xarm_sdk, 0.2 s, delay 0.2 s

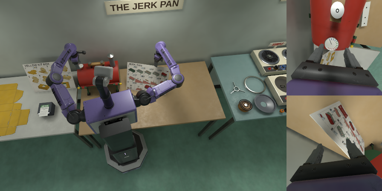R 456 -516 321, 0 0 -100, -55 84 0, 74. L 632 192 348, 0 1 -100, -98 19 0, 66. Base. Camera -503 -68 1591, 46 -14 -88, -30 -95 0
right.set_servo_cartesian([455.7, -516.3, 321.2, 179.9, 0.0, -146.8])
right.set_gripper_position(672)
left.set_servo_cartesian([632.2, 191.7, 348.0, -180.0, 0.3, -101.0])
left.set_gripper_position(597)
base.move(0.0, 0.0, 0.0)

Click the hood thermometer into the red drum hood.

right.set_servo_cartesian([455.1, -515.6, 322.0, 179.9, 0.0, -146.8])
left.set_servo_cartesian([554.1, 271.2, 347.5, -180.2, 0.3, -118.9])
